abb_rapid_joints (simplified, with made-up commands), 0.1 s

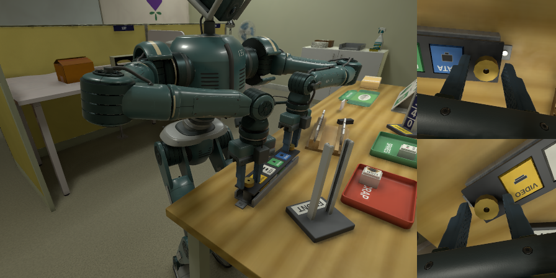R joints 95 36 -101 117 -90 82 -95, 377 -104 893, 0 0 -100, 6 100 0, 42. L joints 82 47 -88 135 84 -91 95, 306 145 892, 0 0 -100, -13 99 0, 42. Torso joints 350. Base. Camera 740 -466 1266, -75 49 -45, 55 84 0
T_ROB_R: MoveAbsJ [95.3,35.6,-100.6,117.4,-89.5,81.6,-95.0], v10, fine, tool0;
T_ROB_R: g_MoveTo 41.7;
T_ROB_L: MoveAbsJ [82.4,47.5,-87.9,135.0,84.0,-91.1,95.1], v10, fine, tool0;
T_ROB_L: g_MoveTo 41.7;
Set_torso [349.6];
Set_base [0.0,0.0,0.0];

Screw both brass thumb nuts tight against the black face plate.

T_ROB_R: g_MoveTo 3.4;
T_ROB_L: g_MoveTo 3.4;
